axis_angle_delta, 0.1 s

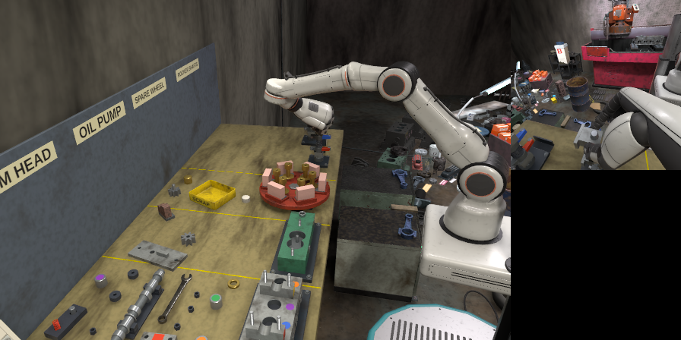R 613 -309 159, 9 -60 -79, -99 -15 0, 13, tips 22 42 176, 22 89 178, 10 64 89, -14 61 80, -31 59 72. Camera 247 1145 737, 37 -81 -46, -92 -39 -4

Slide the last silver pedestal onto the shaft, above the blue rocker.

position: 0.0 0.0 -0.6; rotation: 0.62 -0.67 0.41 0.2; gripper: 0.0; thumb: 0.3 2.3 -0.7; index: 0.4 -2.4 -0.8; middle: 0.0 -0.1 0.0; ring: 0.0 0.0 0.0; little: 0.1 0.0 0.0
